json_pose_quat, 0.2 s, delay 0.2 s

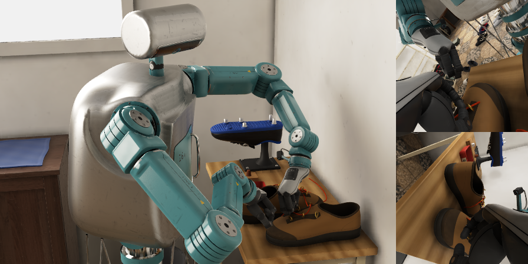R 380 14 82, 60 -6 -80, 5 100 -4, 4, tips 18 33 106, 18 61 108, 6 43 74. L 426 96 74, 15 -7 -99, 37 93 -1, 0, tips 18 -40 106, 19 -50 108, 7 -45 63. Base. Camera 469 -1337 817, -20 92 -32, 98 21 -2
{"right": {"position": [0.380, 0.014, 0.082], "rotation": [0.315, 0.019, 0.949, -0.026], "gripper": 0.004, "thumb": [0.018, 0.033, 0.106], "index": [0.018, 0.061, 0.108], "middle": [0.006, 0.043, 0.074]}, "left": {"position": [0.426, 0.096, 0.074], "rotation": [0.078, 0.189, 0.979, -0.020], "gripper": 0.000, "thumb": [0.018, -0.040, 0.106], "index": [0.019, -0.050, 0.108], "middle": [0.007, -0.045, 0.063]}, "base": [0.000, 0.000, 0.000]}

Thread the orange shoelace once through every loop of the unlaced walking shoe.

{"right": {"position": [0.389, 0.076, 0.071], "rotation": [0.358, 0.075, 0.928, -0.063], "middle": [0.006, 0.043, 0.073]}, "left": {"position": [0.426, 0.096, 0.073], "rotation": [0.077, 0.190, 0.979, -0.020], "thumb": [0.018, -0.045, 0.103], "index": [0.021, -0.044, 0.104]}}
